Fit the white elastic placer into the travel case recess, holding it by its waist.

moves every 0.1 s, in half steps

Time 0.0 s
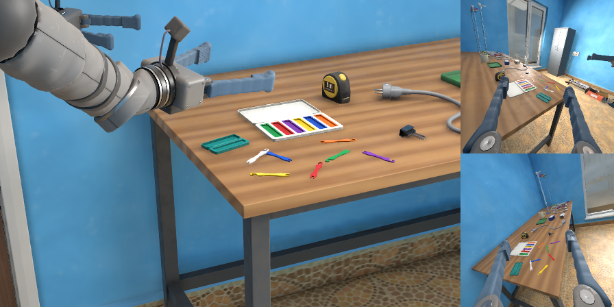C523 R498591551567507574572517433124e437541435 L439602655595507470469506405124e302624651

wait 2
R499500502499498497500
R498500506494498494500
R497502509489494490500
R493502514485492484500
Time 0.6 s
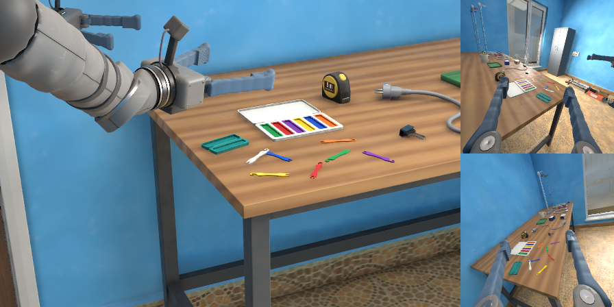C523 R498592551566507574573513433124e437542435 L439602655595507470469506405124e302624650

R491504518482490479500
R490504522478488473500
R489506526473486469500
R485508529469482463500
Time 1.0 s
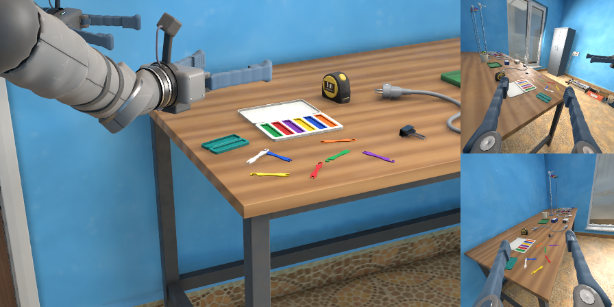C523 R497592554563507577578496437124e437545435 L439602655595507470469506405124e302624650

R484510533464480458500
R481512536460478452500
R480512539458476445500
R476514543456474440500
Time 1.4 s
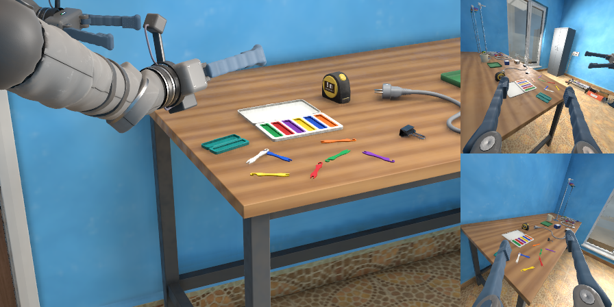C523 R493594561554509584578458454124e438549435 L439602655595507470469506405124e302624651

R475516546454470433500e509530510
R472518549453468428500e512528513
R471520551451466423500
R469524551450464419500
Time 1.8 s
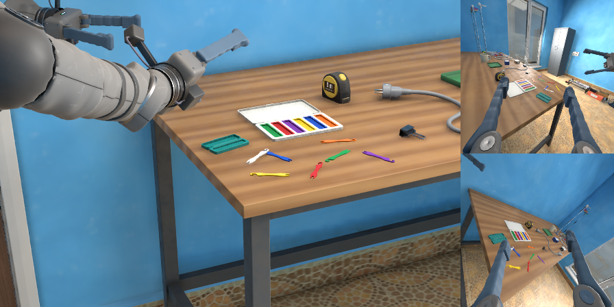C523 R489597569543511590557419483124e440555438 L439602655595507470469506405124e302624650

R467526550451462412500
R467528552451458406500
R467532552452456402500
R469534552453454398500e525530530
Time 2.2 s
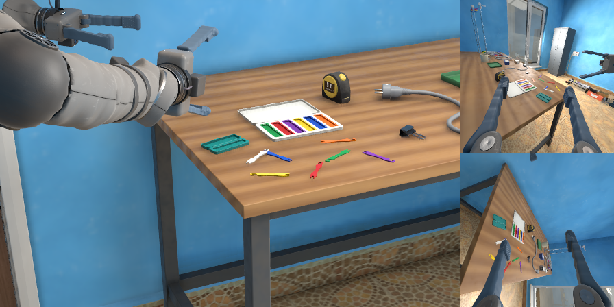C523 R484601577530517594513402514124e442562441 L439602655595507470469506405124e302624650

R469536551453452394500e528526533
R472536549454448390500
R473538546455446388500
R478540543457442387500e530524540
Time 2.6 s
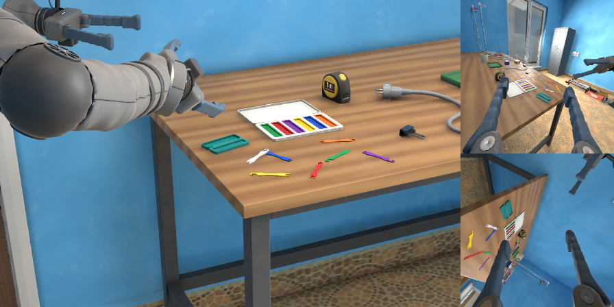C523 R478608586515529595438428532124e447566447 L439602655595507470469506405124e302624650

R481540540460438386500e531522543
R484540539463436385500e533520546
R490540535463434383500
R497538531464432385500
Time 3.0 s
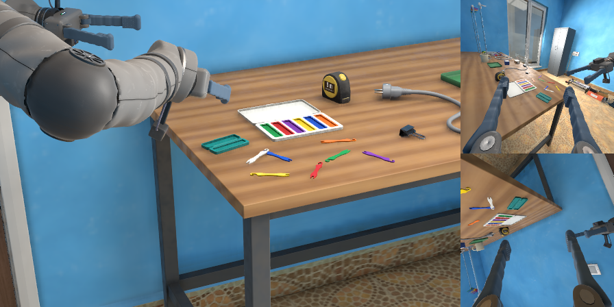C523 R475615593505543590401493508124e452570455 L439602655595507470469506405124e302624650

R505538527464430387500
R511534523463428389500
R516530521464426392500
R521524518466426394500e535492551
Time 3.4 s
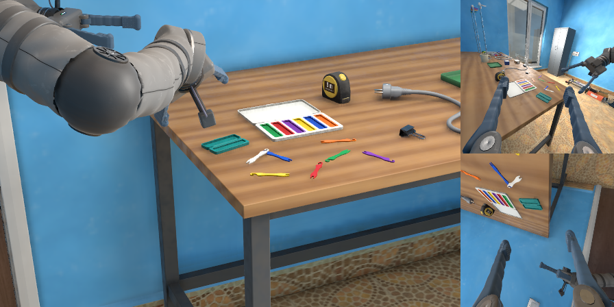C523 R476621598502558581424554463124e458572464 L439602655595507470469506405124e302624650

R527522514464426398500
R532516511465426402500
R536512511463428408500
R541506510463430413500
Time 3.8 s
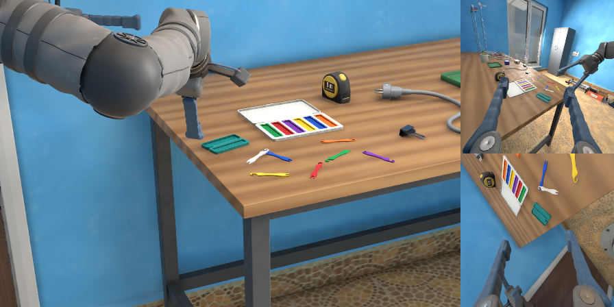C523 R481625600507571570489570430124e463569472 L439602655595507470469506405124e302624650

R542502508463432419500
R545496505464436423500
R544492503464438430500
R544488503464442434500
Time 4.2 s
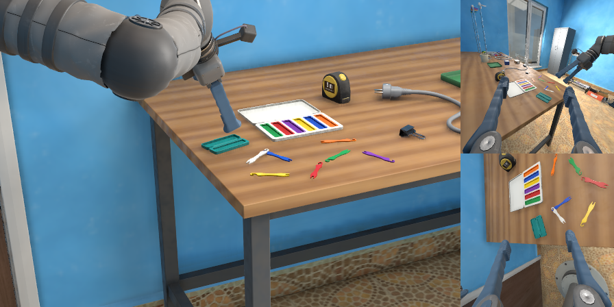C523 R488624601517579559548546425124e467567480 L439602655595507470469506405124e302624650

R544486503464446440500
R542482502466452446500
R540480501468456453500
R536480500471462458500
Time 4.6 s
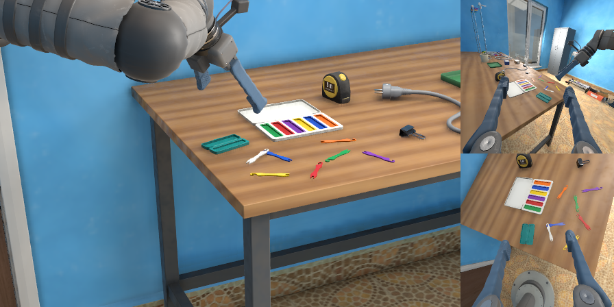C523 R495622602527582551577513437124e470563486 L439602655595507470469506405124e302624650

R532482501473466463500
R527482501477472469500e507492522
R523486500480476474500e505496517
R519488500484482479500
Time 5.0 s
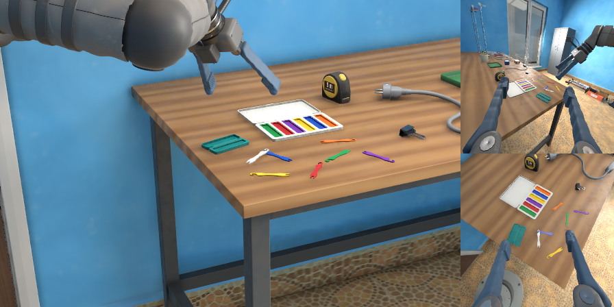C523 R501619602536582544588484456124e471561490 L439602655595507470469506405124e302624651

R513490500488486485500
R508494501493492491500
hold
hold
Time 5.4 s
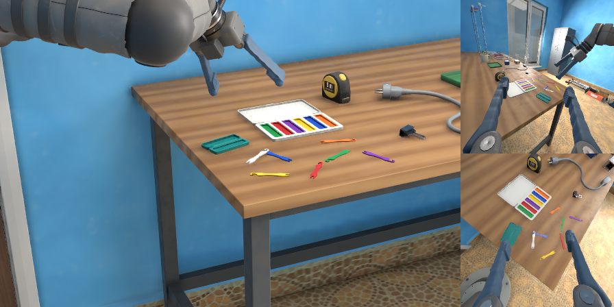C523 R503617602539582542590476463124e472560492 L439602655595507470469506405124e302624651

hold
R502522505500500500460
R505548515500500500460
R507580522500500500460
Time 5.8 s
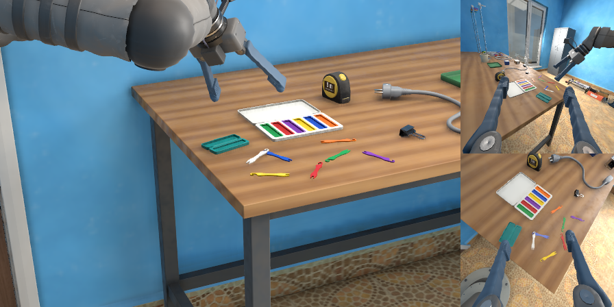C523 R503622604539582542590476463119e472562493 L439602655595507470469506405124e302624651

R508594526
R508602524500500500460
R507598522500500500471
R505584515
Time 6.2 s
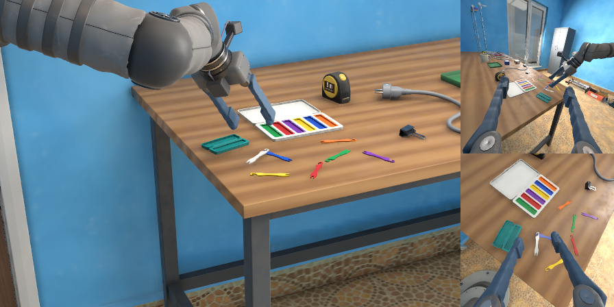C523 R505639608539582541590476463055e471570499 L439602655595507470469506405124e302624650

R503564510
R502538507
R501516503
hold
